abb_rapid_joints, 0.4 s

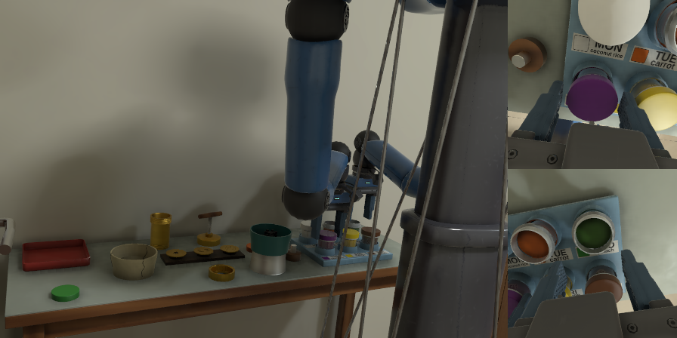R joints -13 12 96 0 -108 -1, 497 -120 100, 0 0 -100, 24 -97 0, 66. L joints -32 4 101 0 -106 46, 402 12 74, 0 0 -100, 23 -97 0, 66. Torso joints 740. Base. Camera -794 512 488, 96 -22 -19, -21 -97 8
T_ROB_R: MoveAbsJ [-12.9,12.4,96.0,0.1,-108.3,-0.7], vmax, fine, tool0;
T_ROB_R: g_MoveTo 65.9;
T_ROB_L: MoveAbsJ [-32.5,4.4,101.5,-0.3,-105.9,45.9], vmax, fine, tool0;
T_ROB_L: g_MoveTo 66.5;
Set_torso [740.5];
Set_base [0.0,0.0,0.0];

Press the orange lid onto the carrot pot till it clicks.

T_ROB_R: MoveAbsJ [-17.0,13.2,94.7,0.1,-107.9,-0.4], vmax, fine, tool0;
T_ROB_L: MoveAbsJ [-31.2,3.9,108.1,0.0,-111.1,44.8], vmax, fine, tool0;
